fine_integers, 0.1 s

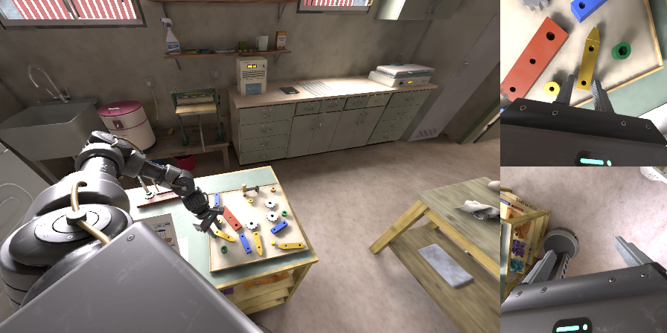R 450 -468 1203, 0 0 -100, 0 -100 0, 110. L 348 391 823, 6 -34 -94, -98 -18 0, 34. Base. Head 35 41. Camera 119 48 1548, 61 43 -66, 57 -82 0
44970,-46837,120270,-31414,7,8,11000,34761,39096,82339,22202,-18523,3960,3400,0,0,0,6112,7240

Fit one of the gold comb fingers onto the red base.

44968,-46826,120271,-31415,7,8,11000,34769,39102,82416,22210,-18524,3966,0,1,0,-2,6105,7240
